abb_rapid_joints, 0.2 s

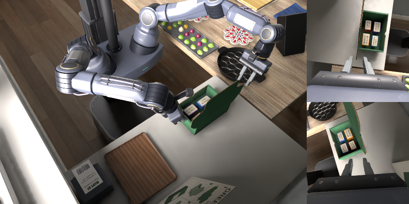R joints 19 55 61 67 -42 72 -39, 601 -63 194, 9 49 -87, 95 -30 -7, 31. L joints 23 58 60 39 -49 97 -77, 636 258 200, 2 -32 -95, -100 -5 -1, 30. Torso joints 431. Base. Camera 957 -467 1034, -46 34 -82, 61 79 -1
T_ROB_R: MoveAbsJ [19.2,55.4,60.6,66.6,-41.8,71.8,-38.9], vmax, fine, tool0;
T_ROB_R: g_MoveTo 30.5;
T_ROB_L: MoveAbsJ [23.0,58.0,59.8,39.3,-49.3,96.9,-77.3], vmax, fine, tool0;
T_ROB_L: g_MoveTo 30.5;
Set_torso [431.5];
Set_base [0.0,0.0,0.0];

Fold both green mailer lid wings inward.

T_ROB_R: MoveAbsJ [18.9,60.3,63.0,59.3,-40.9,74.9,-51.2], vmax, fine, tool0;
